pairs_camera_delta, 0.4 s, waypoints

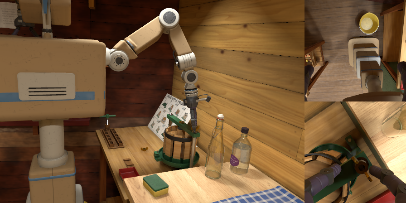R 202 114 1154, 14 97 21, -24 24 -94, 43, tips 0 -31 147, 0 29 147. L -662 -290 1274, -6 97 25, 94 -3 34, 126, tips 0 75 146, 0 -74 147. Base. Camera 1476, 6 -97 -25

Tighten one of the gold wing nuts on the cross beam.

R: position x=-12 y=-8 z=+25 rotation rx=+0.8 ry=-0.7 rz=+2.9 grip=+1 thumb thumb_x=+0 thumb_y=+0 thumb_z=-1 index index_x=+0 index_y=+1 index_z=+0 | L: position x=+0 y=+0 z=+0 rotation rx=+0.0 ry=+0.0 rz=+0.0 | base forward=+0 left=+0 turn_left=+0.0
